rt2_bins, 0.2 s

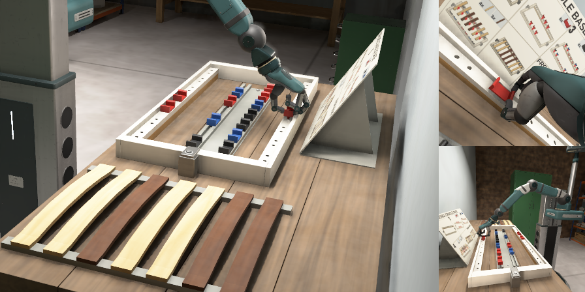R 77 -718 49, -1 -4 -100, 2 -100 4, 12, tips 17 28 107, 18 64 108, 6 44 63. Base. Camera -1534 -949 649, 89 23 -40, 28 -96 7

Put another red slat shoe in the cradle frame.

0 128 128 126 128 128 128 255 128 128 128 128 128 128 128 128 128 128 128 128
